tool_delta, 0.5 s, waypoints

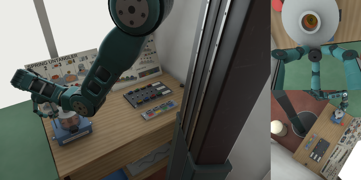R -386 595 614, 1 100 0, -9 0 -100, 31, tips 0 -24 152, 19 11 152, -21 12 152. Base. Camera 759, 0 60 80, 100 0 0

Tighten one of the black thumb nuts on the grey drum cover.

R500499499501498389502t500500500i502501500m500500500 B500500500
